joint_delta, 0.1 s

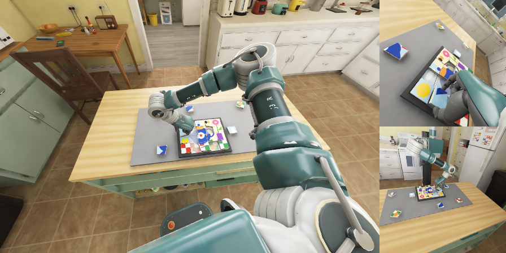R joints 96 26 -118 103 -93 97 -3, 467 -118 49, 2 8 -100, -18 -98 -8, 27, tips 15 18 124, 15 75 125, 6 45 63, -10 43 56, -22 42 50. Torso joints 656. Base. Camera 123 -27 578, 55 -19 -81, -33 -94 0

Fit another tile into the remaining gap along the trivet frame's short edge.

R493497497495494495501485t500509499i501492499m500500500r500500500l500500500 B500500500
